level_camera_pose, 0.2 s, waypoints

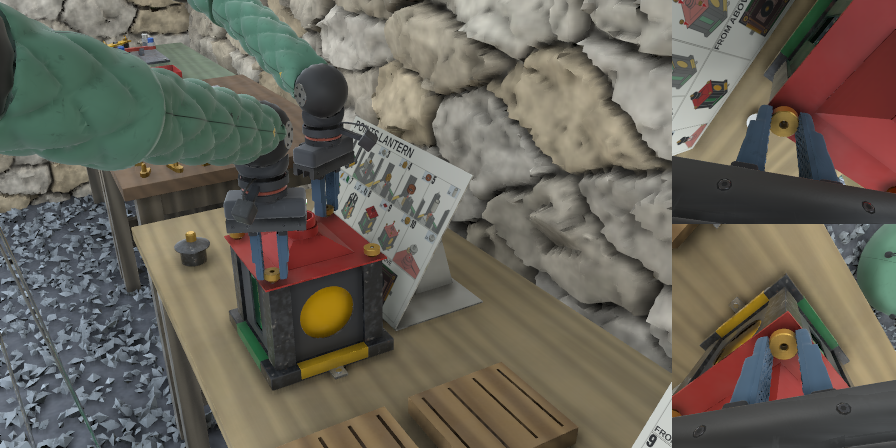R -111 461 813, 0 100 0, -100 0 -2, 23. L -34 462 1037, 0 100 0, -63 0 -78, 23. Camera 660, -2 43 90, 100 4 0
R472615453500600500400500498023 L492616509500600500437500422023

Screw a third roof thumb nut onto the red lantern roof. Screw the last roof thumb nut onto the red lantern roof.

R472616453499600500400499498036 L491616509500600500437500422036
